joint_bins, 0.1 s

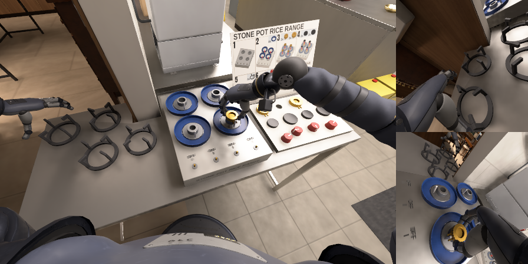R joints 74 45 -73 110 81 -61 -3, 505 -81 111, 3 -1 -100, 42 91 0, 36, tips 15 21 124, 24 72 125, 7 71 125, -10 43 55, -22 42 51. L joints 68 96 -82 82 125 -51 -55, 435 587 69, 0 -1 -100, -89 45 -1, 96, tips 15 35 107, 21 -129 108, 4 -129 109, -12 -130 106, -31 -124 84. Torso joints 645. Base. Camera 123 7 526, 58 5 -82, 9 -100 0

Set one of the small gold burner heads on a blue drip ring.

128 128 128 128 128 128 128 59 126 110 133 129 137 131 128 137 132 128 128 128 128 128 128 128 128 128 128 128 128 128 255 128 128 128 128 128 128 128 128 128 128 128 128 128 128 128 128 128 128 128
